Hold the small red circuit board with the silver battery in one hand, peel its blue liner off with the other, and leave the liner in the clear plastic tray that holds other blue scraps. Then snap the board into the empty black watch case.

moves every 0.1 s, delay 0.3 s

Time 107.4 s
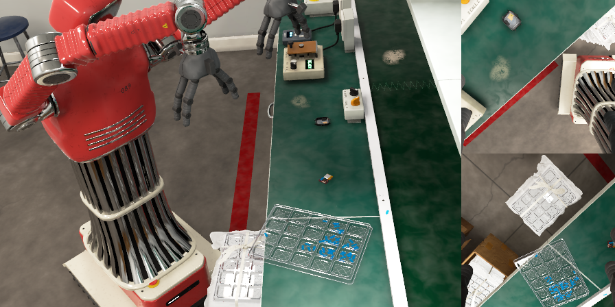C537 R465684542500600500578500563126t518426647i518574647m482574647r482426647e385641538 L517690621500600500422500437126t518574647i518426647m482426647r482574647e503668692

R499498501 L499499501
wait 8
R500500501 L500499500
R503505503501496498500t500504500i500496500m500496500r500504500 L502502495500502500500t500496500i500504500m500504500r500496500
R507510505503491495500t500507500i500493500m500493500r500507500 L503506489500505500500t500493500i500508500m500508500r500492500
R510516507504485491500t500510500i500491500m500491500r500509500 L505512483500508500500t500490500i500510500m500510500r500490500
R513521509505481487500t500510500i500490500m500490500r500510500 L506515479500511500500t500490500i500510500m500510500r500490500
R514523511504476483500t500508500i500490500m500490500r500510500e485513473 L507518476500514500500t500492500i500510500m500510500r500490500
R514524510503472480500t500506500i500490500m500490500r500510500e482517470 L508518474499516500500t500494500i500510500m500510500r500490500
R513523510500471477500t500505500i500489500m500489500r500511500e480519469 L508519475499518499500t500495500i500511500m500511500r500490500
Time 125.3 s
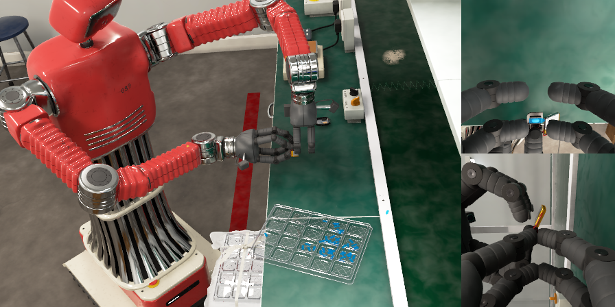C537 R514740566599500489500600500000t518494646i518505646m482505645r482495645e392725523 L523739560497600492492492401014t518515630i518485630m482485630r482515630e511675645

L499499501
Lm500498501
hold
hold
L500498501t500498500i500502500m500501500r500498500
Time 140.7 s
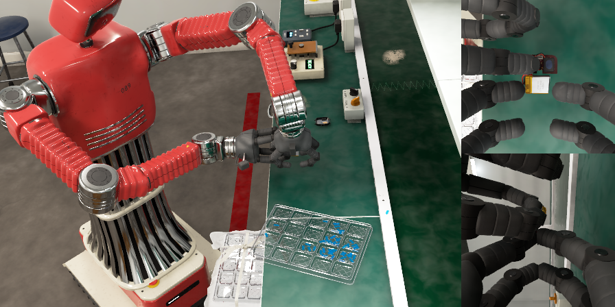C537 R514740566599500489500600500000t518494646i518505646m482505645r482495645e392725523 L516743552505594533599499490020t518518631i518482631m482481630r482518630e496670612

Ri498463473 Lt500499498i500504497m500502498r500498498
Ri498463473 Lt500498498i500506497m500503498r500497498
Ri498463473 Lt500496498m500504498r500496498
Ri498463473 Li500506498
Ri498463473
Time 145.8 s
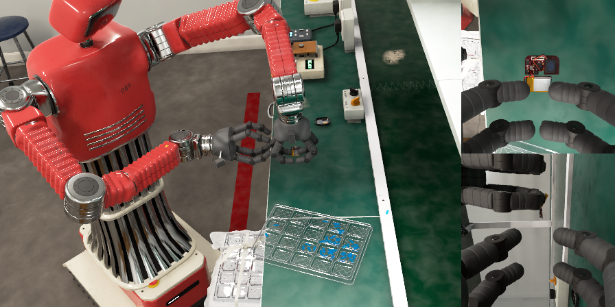C537 R496738569599500489500600500028t518478647i518522647m482522646r482478646e384726516 L516742552503599510600498491014t518515631i518485631m482490628r482509628e503667626

R484492501 L515499530497481496500e513504533
R491496502 L519500538496474494500e515508544
L522501544494467492500e514508550
L524501547492462492500e511508554
L524500548491459492500e509515557
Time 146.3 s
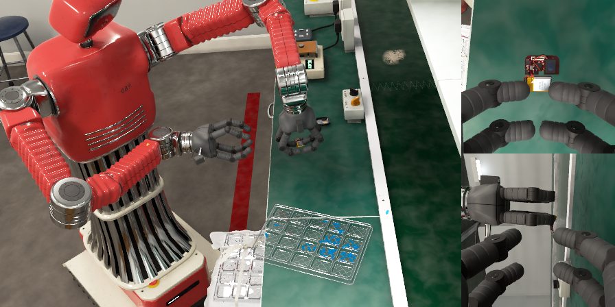C537 R484734569599500490500600500028t518478647i518522647m482522646r482478646e377724510 L522742564506599508599493514014t518515631i518485631m482490628r482509628e507667637

L524502548490458492500
L525502548489458493500
L524501547488462494500e499523553
L523502546489466495500e496525551
L522504542491472496500
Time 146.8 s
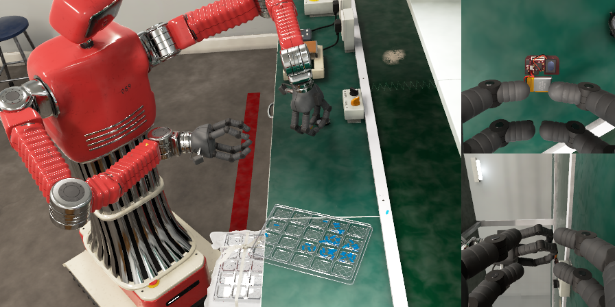C537 R484734569599500489500600500028t518478647i518522647m482522646r482478646e377724510 L534744588518598501564487576014t518515631i518485631m482490628r482509628e511673665

L519505537493478497500
L517508532496487498500
L515512529498494499500
L509515519
L504516509
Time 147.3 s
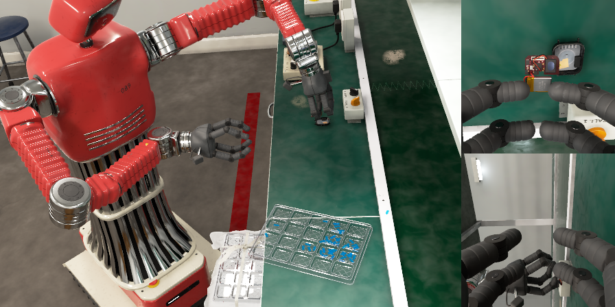C537 R484734569599500489500600500028t518478647i518522647m482522646r482478646e377724510 L545746610527596496517499599014t518515631i518485631m482490628r482509628e508685690

L500513502
L500508501
L499503501
hold
hold
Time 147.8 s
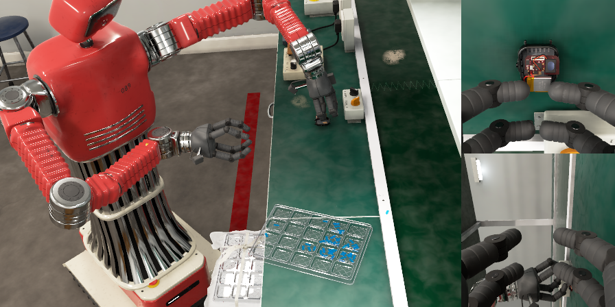C537 R484734569599500489500600500028t518478647i518522647m482522646r482478646e377724510 L548754617527596496514500599014t518515631i518485631m482490628r482509628e505690697

hold
L501500499500499500500
L502502497500497500500
L501504498t500495497i500505498
L500504499
L500503501
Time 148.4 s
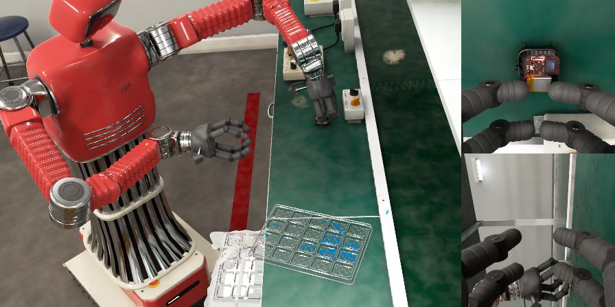C537 R484734569599500489500600500028t518478647i518522647m482522646r482478646e377724510 L549755617527596497513500599014t518515631i518485631m482490628r482509628e506690696

L500503501
hold
L499500500
L499499500
hold
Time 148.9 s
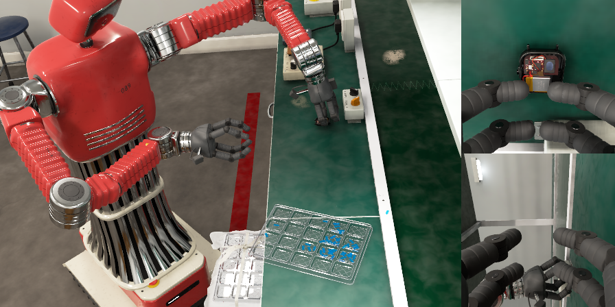C537 R484734569599500489500600500028t518478647i518522647m482522646r482478646e377724510 L549758616527596497512500599014t518515630i518485632m482490628r482509628e506690695

hold
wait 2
L500499502
hold
hold
Lt500497498i500507496
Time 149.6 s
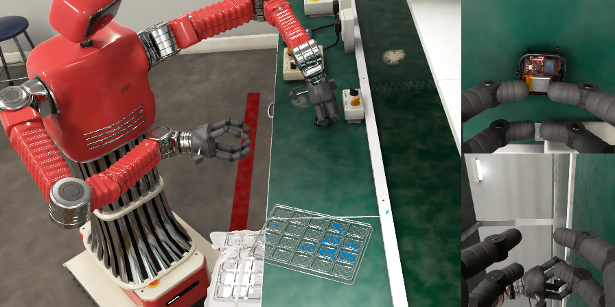C537 R484734569599500489500600500028t518478647i518522647m482522646r482478646e377724510 L549758616527596497512500599014t518515630i518485632m482490628r482509628e506690695

hold
hold
hold
Lt500498499i500503499
Lt500499500i500500501
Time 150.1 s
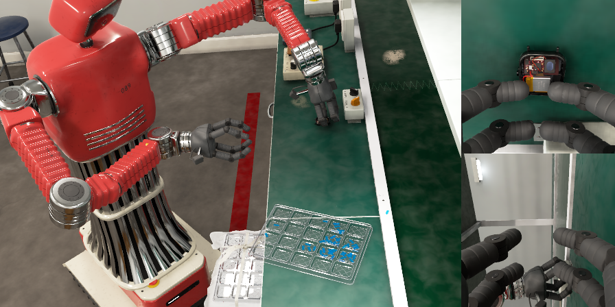C537 R484734569599500489500600500028t518478647i518522647m482522646r482478646e377724510 L549758616527596497512500599014t518515630i518485631m482490628r482509628e506690695

Lt500501500i500499500m500499500r500501500
hold
Lt500502500i500498500m500498500r500502500
Lt500502500i500497500m500498500r500502500
Lt500505500i500494500m500495500r500505500
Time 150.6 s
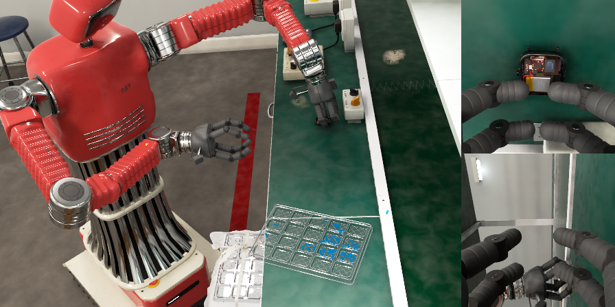C537 R484734569599500489500600500028t518478647i518522647m482522646r482478646e377724510 L549758616527596497512500599015t518515630i518485631m482490628r482510628e506690695

Li500493500
hold
Li500496501
Lt500499500i500501500m500498501r500503501
Li500503500m500497502r500504502
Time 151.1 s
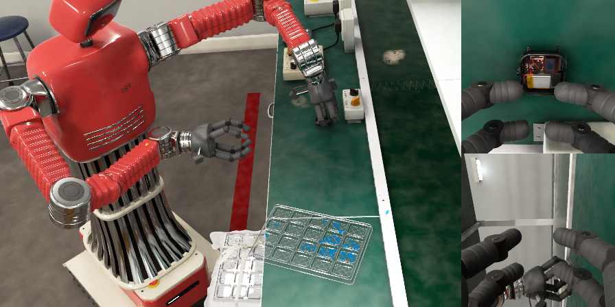C537 R484734569599500489500600500028t518478647i518522647m482522646r482478646e377724510 L549758617527596497512500599026t518520630i518479631m482485628r482514628e506690695

Lm500497502
hold
L500496500
L500494500
L499491501m500499500
L498488502500500501500
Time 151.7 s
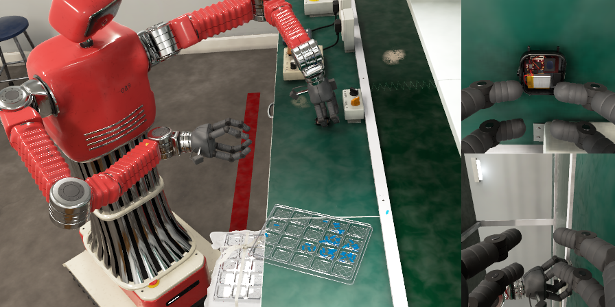C537 R484734569599500489500600500028t518478647i518522647m482522646r482478646e377724510 L549758617527596497512500599024t518520630i518480631m482482630r482519630e506690695

L495487502500500504500
L490489503501500510500
L487492505502500515500
L486495506503500516500
L488497505502500514500
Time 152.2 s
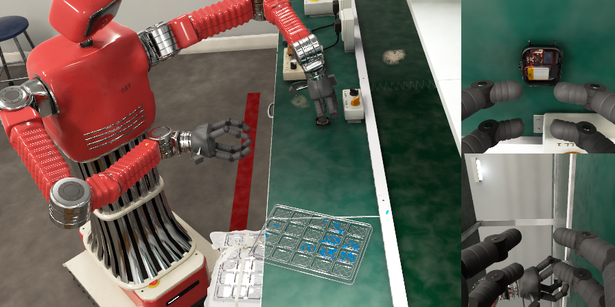C537 R484734569599500489500600500028t518478647i518522647m482522646r482478646e377724510 L548754617525597497512500599024t518520630i518480631m482481630r482519630e506690696

L490498503501501509500
L494498502501501505500
L497499502
L499499501
hold
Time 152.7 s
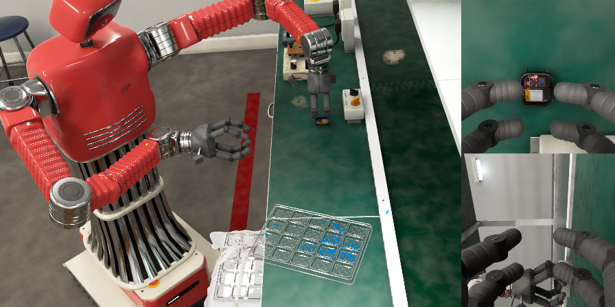C537 R484734569599500489500600500028t518478647i518522647m482522646r482478646e377724510 L542752619502600499512501599024t518520630i518480631m482481630r482519630e507689694

hold
Lt500497502i500501502m500501503r500500503
Lt500482508i500504510m500503511r500497511
Lt500465509i500508519m500507520r500493520
Lt500453501i500508520m500507520r500493520
Lt500456489i500508512m500508512r500492512
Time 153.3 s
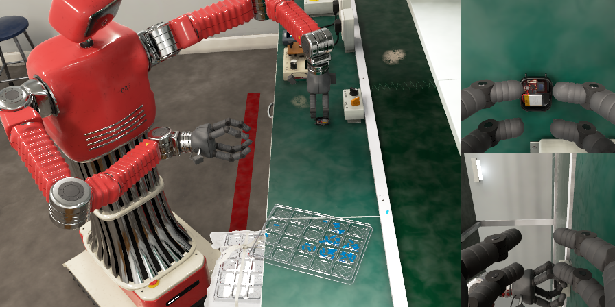C537 R484734569599500489500600500028t518478647i518522647m482522646r482478646e377724510 L541752619500600500513500599021t518517632i518480633m482481632r482519632e507689694

Lt500471488m500508504
Lt500478484i500515500m500506500
Lt499489491i500511500m500504499r500496499
Lt497494494i500525491m500508491r500488490
Lt488511502i500527475m500505477r500491476
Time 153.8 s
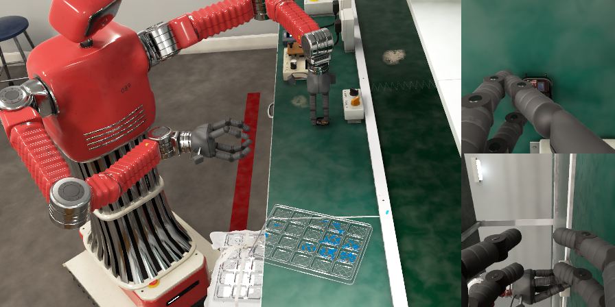C537 R484734569599500489500600500028t518478647i518522647m482522646r482478646e377724510 L541752619500600500513500599000t519476643i518467657m482488656r482512655e507689694

Lt484521502i500523458m500499461r500501461
Lt487523503i500515457m500500461r500506462
Lt494514501i500503472m500497477r500506478
Lt497506500i500495493m500496490
Li500498497r500502497
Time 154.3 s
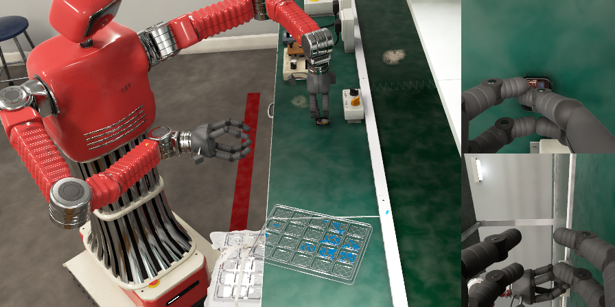C537 R484734569599500489500600500028t518478647i518522647m482522646r482478646e377724510 L541752619500600500513500599000t504492645i518490628m482493626r482505625e507689694

Lm500498498
L499500501t500501501i500501497
L499502501t500502502
L499504501t500499500
L499504501t500497500i500501499
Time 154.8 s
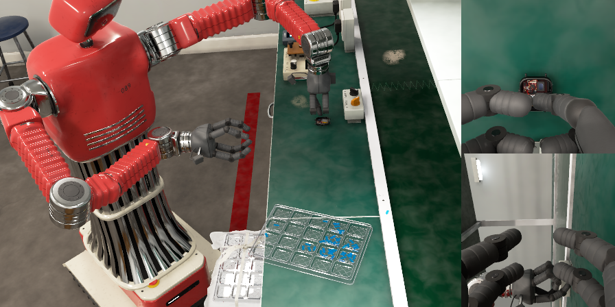C537 R484734569599500489500600500028t518478647i518522647m482522646r482478646e377724510 L541752619500600500513500599000t500502646i518487610m482489609r482511609e507689694

L499504502
L499504502
L499504501
L500503500
L500501500
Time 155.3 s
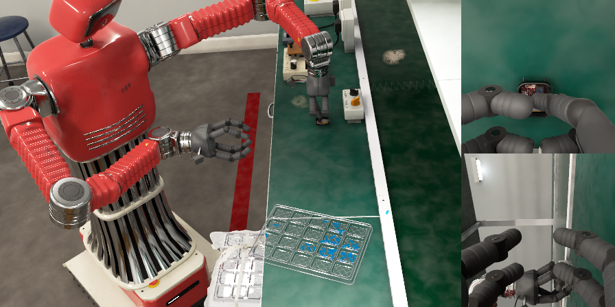C537 R484734569599500489500600500028t518478647i518522647m482522646r482478646e377724510 L540755619500600500513500599000t500500647i518489608m482489609r482511609e507689694

L499501501
L499501501
L499502501
L500503500t501501501
L500503500
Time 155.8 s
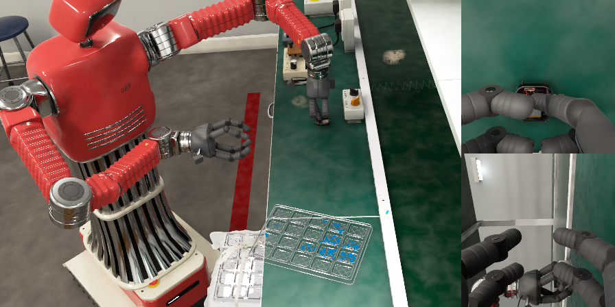C537 R484734569599500489500600500028t518478647i518522647m482522646r482478646e377724510 L540756619500600500513500599000t500499646i518489608m482489609r482511609e507690694

L500499500t501502501
hold
hold
Lt500502501
hold
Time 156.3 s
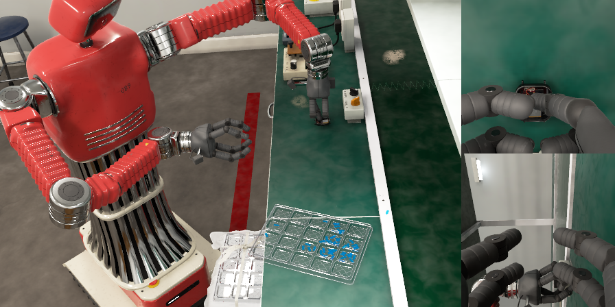C537 R484734569599500489500600500028t518478647i518522647m482522646r482478646e377724510 L541756619500600500513500599000t500499646i518489608m482489609r482511609e507690694

hold
L499498501
L499496501
L500492501
L500489500
L499484500t500499500
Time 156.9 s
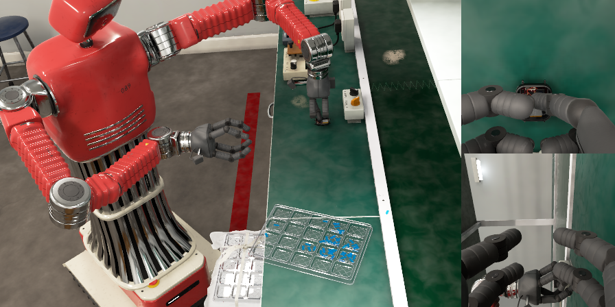C537 R484734569599500489500600500028t518478647i518522647m482522646r482478646e377724510 L540756619500600500513500599000t500500647i518489608m482489609r482511609e507690694

L499479501
L500473501
L500471501
L499472500
L499475500
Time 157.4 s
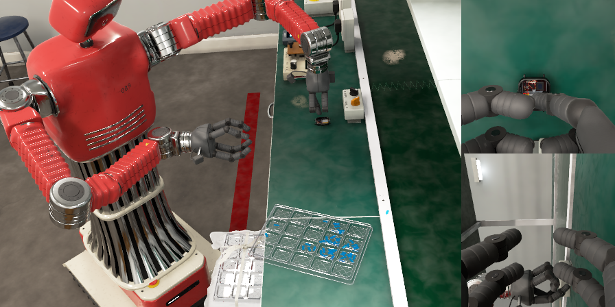C537 R484734569599500489500600500028t518478647i518522647m482522646r482478646e377724510 L540750619500600500513500599000t500500647i518489608m482489609r482511609e506689694

L500484500
hold
hold
hold
L499498501
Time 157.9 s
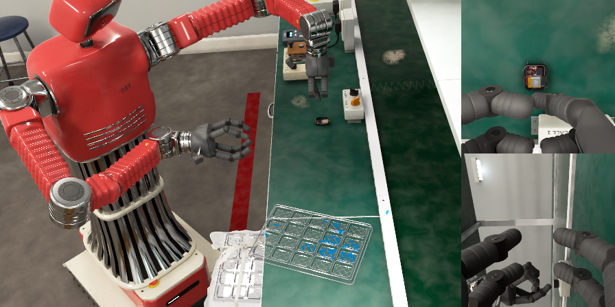C537 R484734569599500489500600500028t518478647i518522647m482522646r482478646e377724510 L540738619500600500513500599000t500500647i518489608m482489609r482511609e506686694

hold
Lt501504501i500499504m500499504r500501504
Lt505522506i500491521m500490521r500510521
Lt510545506i500467536m500467536r500534536
Lt514560500i500451533m500451532r500550532
Lt512544496i500449515m500450515r500551515
Lt507529493r500531502
Lt504513495i500486498m500485498r500514498
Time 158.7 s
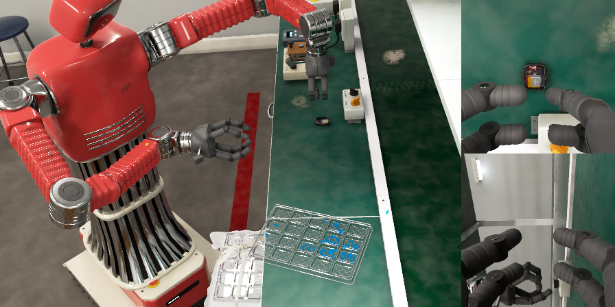C537 R484734569599500489500600500028t518478647i518522647m482522646r482478646e377724510 L540738619500600500513500599030t506524653i518477631m482477632r482523632e506686694

Lm500495499
hold
hold
hold
hold
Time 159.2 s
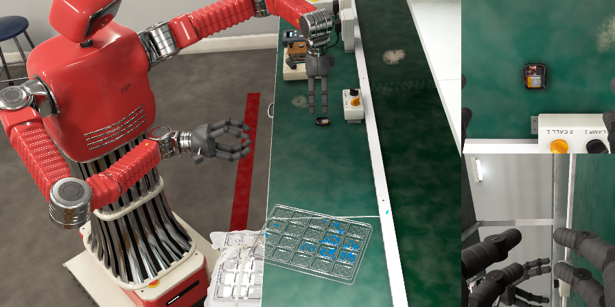C537 R484734569599500489500600500028t518478647i518522647m482522646r482478646e377724510 L540738619500600500513500599126t518574647i518426647m482426647r482574647e506686694

hold
hold
hold
hold
hold
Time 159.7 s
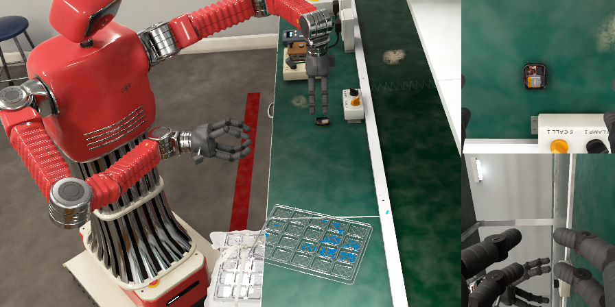C537 R484734569599500489500600500028t518478647i518522647m482522646r482478646e377724510 L540738619500600500513500599126t519574646i518426647m482426647r482574647e506686694

hold
hold
hold
hold
hold
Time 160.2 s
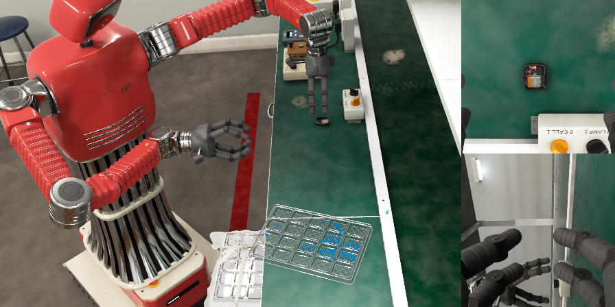C537 R484734569599500489500600500028t518478647i518522647m482522646r482478646e377724510 L540738619500600500513500599126t519574646i518426647m482426647r482574647e506686694

done
